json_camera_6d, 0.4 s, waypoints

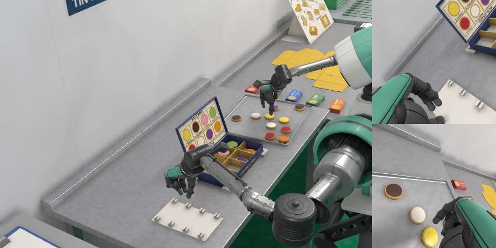R 339 -64 2100, 7 86 50, -31 -46 83, 35, tips 14 12 125, 15 81 125, 6 43 74, -10 40 66, -22 39 60. L -1 210 1549, 7 86 51, 60 37 -71, 14, tips 15 -32 124, 23 -62 126, 7 -61 125, -10 -40 66, -21 -39 59. Base. Camera 1089, -7 -86 -50
{"right": {"position": [0.339, -0.064, 2.100], "rotation": [-0.949, 0.212, -0.234, -0.308, -0.460, 0.833], "gripper": 0.035, "thumb": [0.014, 0.012, 0.125], "index": [0.015, 0.081, 0.125], "middle": [0.006, 0.043, 0.074], "ring": [-0.010, 0.040, 0.066], "little": [-0.022, 0.039, 0.060]}, "left": {"position": [-0.001, 0.210, 1.549], "rotation": [0.798, -0.357, 0.486, 0.598, 0.371, -0.710], "gripper": 0.014, "thumb": [0.015, -0.032, 0.124], "index": [0.023, -0.062, 0.126], "middle": [0.007, -0.061, 0.125], "ring": [-0.010, -0.040, 0.066], "little": [-0.021, -0.039, 0.059]}, "base": [0.000, 0.000, 0.000]}

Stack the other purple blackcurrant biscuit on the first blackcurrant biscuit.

{"right": {"position": [0.383, -0.103, 2.187], "rotation": [-0.950, 0.211, -0.232, -0.306, -0.463, 0.832], "gripper": 0.035, "thumb": [0.015, 0.012, 0.125], "index": [0.015, 0.081, 0.125], "middle": [0.006, 0.043, 0.074], "ring": [-0.010, 0.040, 0.066], "little": [-0.021, 0.039, 0.059]}, "left": {"position": [-0.001, 0.210, 1.549], "rotation": [0.798, -0.356, 0.486, 0.598, 0.371, -0.710], "gripper": 0.014, "thumb": [0.015, -0.032, 0.124], "index": [0.023, -0.061, 0.126], "middle": [0.007, -0.062, 0.125], "ring": [-0.010, -0.040, 0.066], "little": [-0.021, -0.039, 0.059]}, "base": [0.000, 0.000, 0.000]}
